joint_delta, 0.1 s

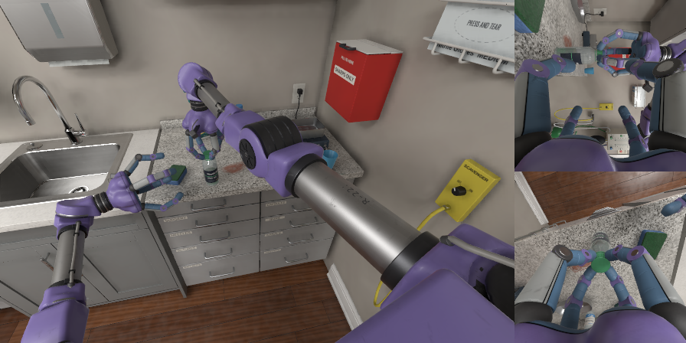R joints 82 -5 15 40 -119 31, 810 -193 1046, 0 0 -100, 97 25 0, 29, tips 0 -24 178, 25 1 178, 0 25 177, -23 0 178. L joints 40 -3 54 -121 94 -70, 747 -36 1040, 17 -98 0, 70 12 71, 124, tips 0 72 179, 72 0 179, 0 -72 179, -72 0 179. Head -27 40. Camera 95 -38 1540, 69 -35 -64, -45 -89 0

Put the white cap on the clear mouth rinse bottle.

R492500505496505667485t501520488i467499479m498470482r531500481 L501500498500500499501t500500500i500500500m500500500r500500500 E499500
